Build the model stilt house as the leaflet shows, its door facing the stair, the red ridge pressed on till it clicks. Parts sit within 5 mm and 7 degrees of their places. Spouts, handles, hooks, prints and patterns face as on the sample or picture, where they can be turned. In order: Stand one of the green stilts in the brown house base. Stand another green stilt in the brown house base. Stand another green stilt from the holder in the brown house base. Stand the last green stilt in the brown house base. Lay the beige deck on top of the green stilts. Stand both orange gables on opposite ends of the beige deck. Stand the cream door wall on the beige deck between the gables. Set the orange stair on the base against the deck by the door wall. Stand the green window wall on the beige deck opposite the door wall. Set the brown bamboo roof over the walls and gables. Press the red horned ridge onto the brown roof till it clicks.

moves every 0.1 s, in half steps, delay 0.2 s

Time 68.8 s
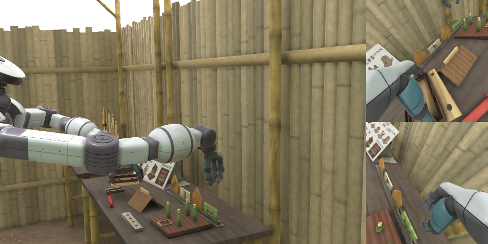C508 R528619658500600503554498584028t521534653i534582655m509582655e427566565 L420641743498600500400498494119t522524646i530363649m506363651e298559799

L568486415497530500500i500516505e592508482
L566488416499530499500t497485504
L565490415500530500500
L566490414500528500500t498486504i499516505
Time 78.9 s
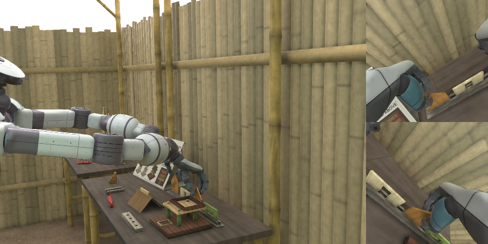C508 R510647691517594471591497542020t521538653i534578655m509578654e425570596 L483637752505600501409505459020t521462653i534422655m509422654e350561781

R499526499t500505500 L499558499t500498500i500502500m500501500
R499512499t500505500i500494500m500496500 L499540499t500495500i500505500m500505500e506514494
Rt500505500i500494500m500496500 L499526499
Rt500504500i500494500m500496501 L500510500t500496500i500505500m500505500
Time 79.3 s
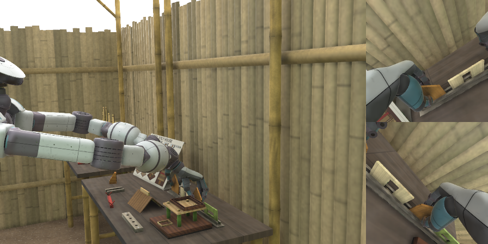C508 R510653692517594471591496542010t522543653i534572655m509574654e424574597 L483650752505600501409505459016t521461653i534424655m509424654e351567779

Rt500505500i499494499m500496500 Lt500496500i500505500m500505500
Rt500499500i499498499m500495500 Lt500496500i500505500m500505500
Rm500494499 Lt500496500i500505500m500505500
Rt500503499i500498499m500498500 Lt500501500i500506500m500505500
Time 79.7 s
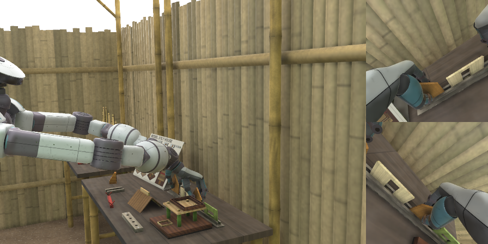C508 R510653692517594471591496542003t522545654i534568655m509570655e424573597 L483651752505600501409505459005t521455653i534430655m509430655e351567779

Rt501515496i499493498m499498498 Lt501490497i499504498m500504498
Rt502526491i498489496m499494496 Lt502479492i498508496m499508495
Rt503532487i496485494m499488493 Lt504469487i497511494m499511493
R500498500i496484493m499487493 Lt503472488
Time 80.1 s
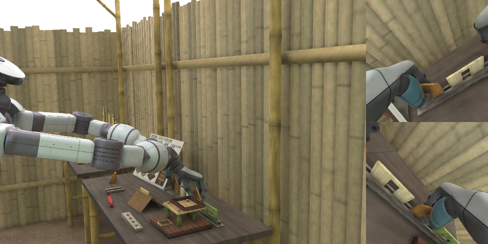C508 R510653692517594471591496542001t521547653i534568655m509569654e424573597 L483651752505600501409505459001t521454653i534432654m509433654e351567779

R500482500t503529488 Lt503473489i497513494m499513493
R501464499500498500500 L500496500
R500440494500494500500 L500482500
R496428487500488500500e513458462 L501464499
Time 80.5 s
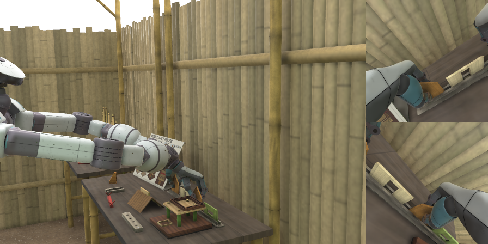C508 R510650692517594471590496543000t521547653i534567655m509568654e425572596 L483651752505600501409505459000t521453652i534432654m509433654e351567779

R496422473499478501500e514452438 L503442492500504500500
R494426460499468501500e513454417 L503428480500508500500
R493442453499464501500e508466409 L503432463501518501500
R494452452500464500500e504472411 L506440446501528501500
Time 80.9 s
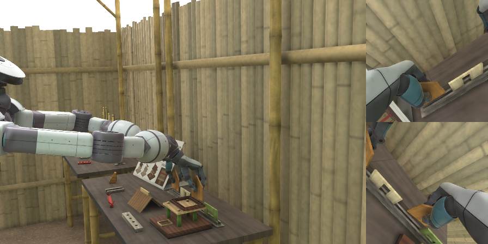C508 R509634687522594473583497556000t521547653i534567655m509568654e427563584 L483641750505600501408505461000t521453652i534432654m509433654e350562780

R494464452500462500500e501478414 L507464436501534501500
R496472453500462500500e497482418 L508480429501536501500
R496478453500462500500 L508488426500536500500
R496480453499462501500 L510486428500536500500
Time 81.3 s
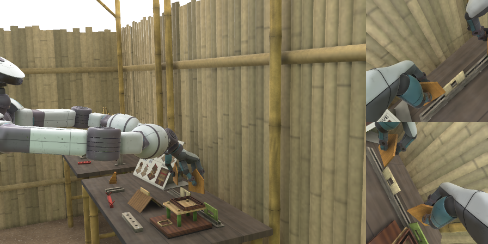C508 R508626677529593480565496576000t521547653i534567655m509568654e428558565 L485632738505600502402505483000t521453652i534432654m509433654e352558779

R493486451499462501500 L507488428500538500500e518492487
R494490452500462500500 L507486428500538500500e524488484
R494494452500462500500 L507486428500538500500
R494496452499462501500 L507490428501536501500
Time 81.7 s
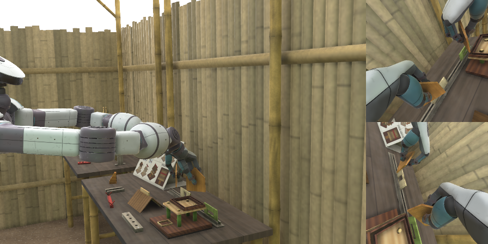C508 R507622668535593488542496591000t521547653i534567655m509568654e426556551 L486629722505600501401505511000t521453652i534432654m509433654e356557777

R496496453500462500500 L508488429500536500500
R496498453501462501500e486508455 L508486429500538500500
R496504451501462501500 L507488428500538500500
R497500452500462500500 L507490428500538500500e535500470
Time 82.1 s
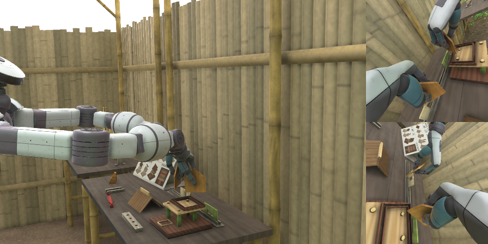C508 R506621658537593498515496599000t521547653i534567655m509568654e423557540 L488626707506600501407505537000t521453652i534432654m509433654e362557772

R496506451500462500500 L507494428500536500500
R497506452500462500500 L507490428500536500500
R496508453500462500500 L507492428500538500500
R497508455500464500500t504529488i496485494 L507494428501538499500
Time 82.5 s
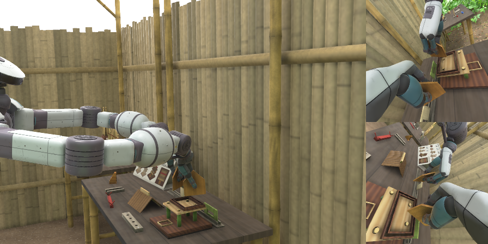C508 R505621649538592508488496599000t521547653i534567655m509568654e420562533 L490624691506600500421505561000t521453652i534432654m509433654e369558766

R496512456501464501500e493520493 L508496429501536499500e538512456
R497514460501468501500 L508496429500536500500e538512453
R499518470500476500500 L507500431500536500500e535516453
R499522482499486501500 L504506439500532500500e534518455
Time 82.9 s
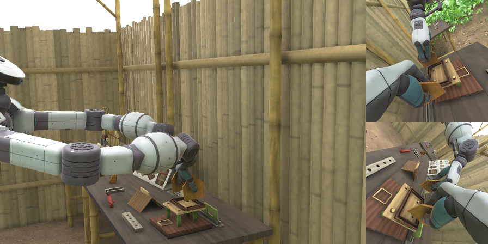C508 R504623640535592519463495593000t521548653i533567655m509568654e418567531 L491623676507600500440505580000t521453652i534432654m509433654e377561757

R500514492499492501500 L504504456499524499500
R500504497 L504506473499514499500
R499502499 L500508486500508500500
L500504494
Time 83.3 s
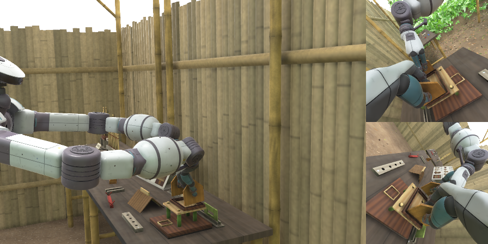C508 R504626637533592521456495590000t521548653i533567655m509568654e418569531 L492624666507600498455505589000t521453652i534432654m509433654e383565749

hold
hold
hold
hold
R500502500 L500500500500500497500
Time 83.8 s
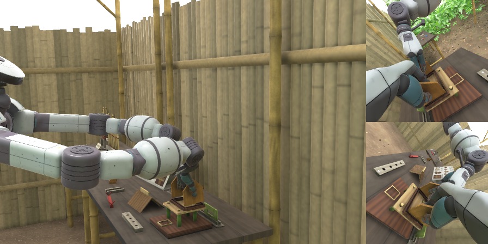C508 R504626637533592521456495590000t521548653i533567655m509568654e418569531 L492625665507600498457505590000t521453652i534432654m509433654e383565748

R500504497501498501500 L496504501499500496500
R500508497503498503500 L496508501496500496500
R501510499 L499510501
R499512501 L500510500
R497510500 L500510500
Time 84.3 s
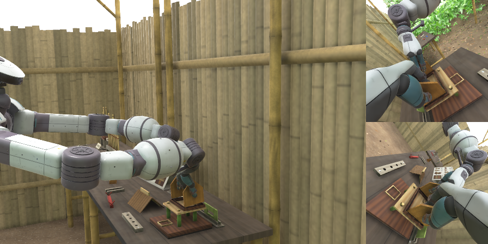C508 R504627637532592522455494589000t521548653i533567655m509568654e418571532 L492626665510599496457507590000t521453652i534432654m509433654e382567750

R497508497 L497508500
R499508496 L496508501
R501510499497500503500 L499510501500500503500
R503512500497500506500 L501514501497500506500
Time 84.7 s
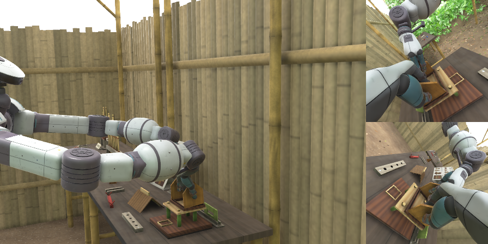C508 R503628637532592523455494589000t521548653i533567655m509568654e417571531 L491627665510599496457508590000t521453652i534433654m509433654e381568750

R506512503496500507500 L504518501496500507500
R503502500500500500500 L501502499500500500500
R500498500500500500500 L497498497501500499500
R499496496500500500500
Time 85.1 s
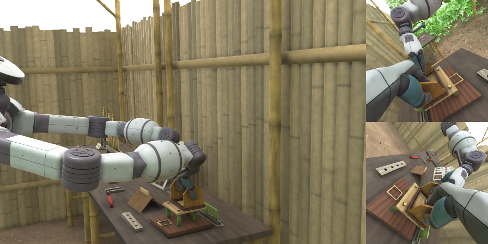C508 R504630637529593521455494589000t521548653i533567655m509568654e418572533 L492628666507600494456508590000t521453652i534432654m509433654e382569749

L497500497
hold
hold
R500494500499500501500 L497498497501502499500
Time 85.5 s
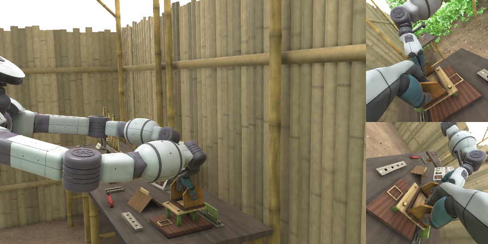C508 R504629637530593521455494589000t521548653i533567655m509568654e418572533 L491628666507600495456508590000t521453652i534432654m509433654e382568749

R500488500 L496492496503502497500
R499486501 L494492497503500494500
R499488501499500499500 L496492499503500492500
R499492501 L496494499504500490500
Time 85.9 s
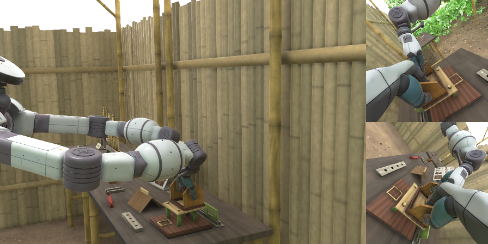C508 R504628637529593521455494589000t521548653i533567655m509568654e418571533 L491627665509600496457507590000t521453652i534432654m509433654e381568750

L497494497503500492500
hold
L500498500500500497500
hold
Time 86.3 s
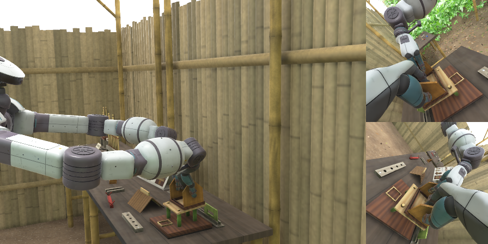C508 R503627637530593520455495589000t521547653i533567655m509568654e418570533 L490626665514599498457508590000t521453652i534432654m509433654e380567752

hold
hold
R501500501 L503498503
R501502501503500500500 L506498503497500500500
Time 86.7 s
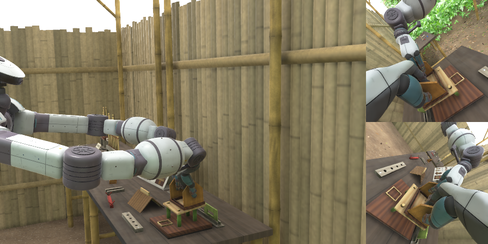C508 R503627637530593520455495589000t521547653i533567655m509568654e418570533 L490626665515599498457508590000t521453652i534432654m509433654e380567752

R501506501 L506502503
R500510500 L501506501
R500510500 L499508499
R499510499 L499508499
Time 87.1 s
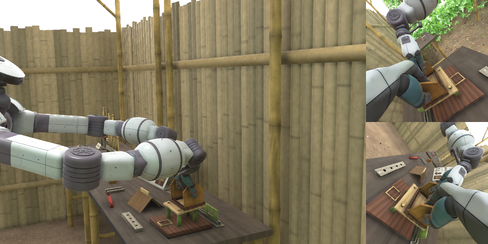C508 R504628637530593521455494589000t521548653i533567655m509568654e418571533 L491626665515599497457509590000t521453652i534432654m509433654e380568752

R497508497 L497508500
R497508497499500501500 L497510500t504474489i497512495m498514492
R501510499499500504500 L500512500499500501500
R504510501497500506500 L503514500497500506500
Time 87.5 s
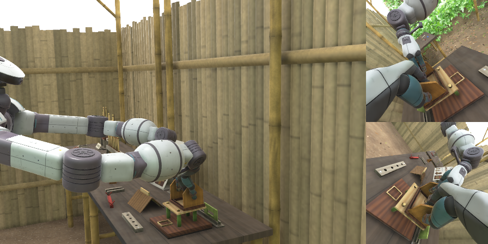C508 R503629637529593521455494589000t521548653i533567655m509568654e418572533 L491627665515599497457509590000t521453652i533432654m509433654e380568752

R506512503496500507500 L504516501496500507500
R506512503496500507500 L504518501497500506500
R504514501 L503520503
R503512500 L501514501
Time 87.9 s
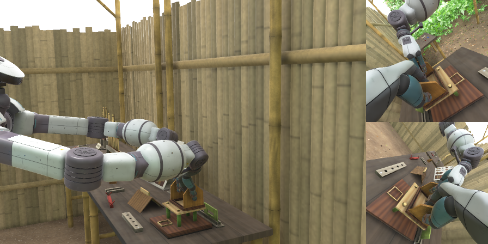C508 R504631637525595519456494589000t521548653i533567655m509568654e419572537 L491629666511599494456510589000t521453652i533432654m507433654e381570750

Le500498500
hold
L501506501
hold
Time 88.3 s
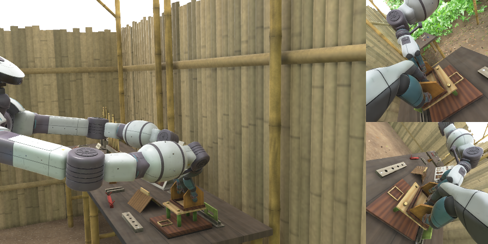C508 R504632637525595519456494589000t521548653i533567655m509568654e420572538 L491630666511599494456510590000t521453652i533432654m507433654e381570750

hold
L501504501t502486496i499506498m500507497
Lt500499500i500501500m500501500
Lt500501500i500499500m500499500
Rt504522492i498488495m499490495 L501504501
Rt501507498i499496499m499497499 Lt500500499i500499499m500499499
R501502499t500499500i500501500m500501500 L501498501t500500499i500499500
L501476501t500504500i500495500m500495500
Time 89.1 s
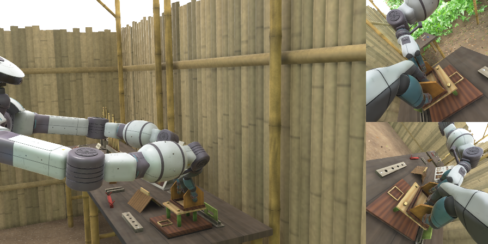C508 R504631637525595519456494589001t521547653i533567655m509568654e420572538 L492630666511599494456510589004t521455653i533430654m507431654e381570750

Ri500501500m500501500 L501450501t501506500i500494500m501493500
Rt500500499 L501424499t501505501e507458504
R499496499t500498500i499503500m500503500 L499414499t501502501i500498501m501497501e506450506
R499474499t500493500i500510500m500507500e503482497 L494422506m501499501
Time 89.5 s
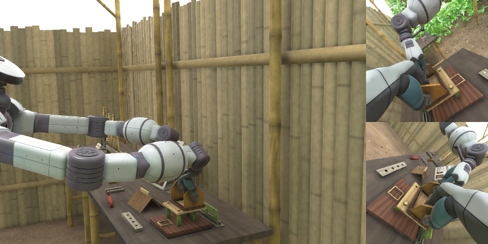C508 R504632637525595519456494589004t521545653i533569655m509570654e420572538 L492621666511599494456510589015t521460652i533425654m508424654e381566751

R500448500i500508499e504470496 L487444518501502501500t500503500i500497500m501497500
R500422503t501496500i501504499m500503500e506460494 L472468542501504501500t500506500i500494500m501494500
R501410504e506458497 L456486567501504499500t500509500i500490500m500491500
R500414511499506501500t501501500e506458500 L444500585503504497500t500511500i500489500m500490500
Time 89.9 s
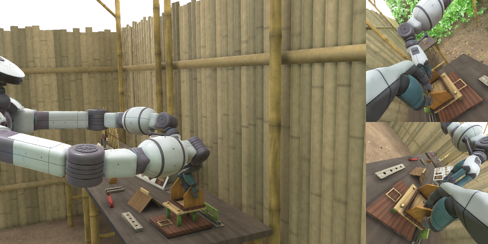C508 R504622637525595519456494589017t521539653i533577654m509577654e420567536 L489609670510599495458509590021t521463653i533421654m509421654e379559755

R497434525499512504500t500499500i500501500m500502500e506466506 L436504589503506497500t500511500i500489500m500489500
R494462545499522504500e507474510 L435514591503508497500t500511500i500489500m500489500
R496482561497530506500e507478516 L438516591503508497500
R496494569497536506500t500499500e510480524 L439516589503506497500
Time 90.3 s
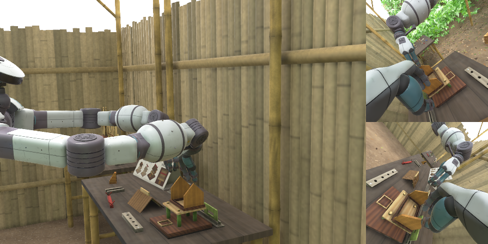C508 R504608642524596516464494593018t521539653i534577654m509578654e421560537 L476609688514599497461508592048t521476653i533408655m509407654e364560770

R494502571499538507500e509482525 L438518591503506497500t500502500
R493504572500538506500e509480525 L436518589503506497500
R492510571500538506500e510480530 L436520589504506499500
R492516571500538506500e511480537 L438518591504506499500
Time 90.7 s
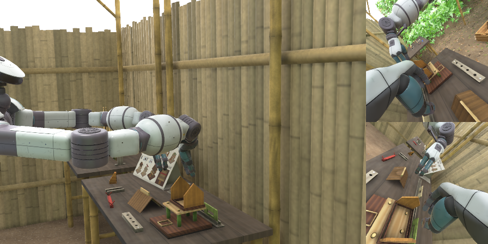C508 R503608656522597508490495599020t521538653i534578654m509578654e424555543 L463613707517599499466507594056t521480653i533404655m509404654e347561782

R494514574500538506500e511476545 L439516589503506497500
R493520572501538507500e511478548 L436520589501506499500
R493520572503538506500e511478551 L436520589501506499500
R494524571503538506500e510482555 L438518591503506497500
